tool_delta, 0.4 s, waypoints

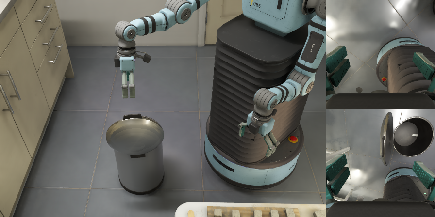R -157 876 1038, -3 98 -19, -8 18 98, 120. L 317 1035 884, 0 100 0, -68 0 73, 120. Camera 1614, -2 69 73, 100 3 0

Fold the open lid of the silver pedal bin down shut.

R496516584 L501500585
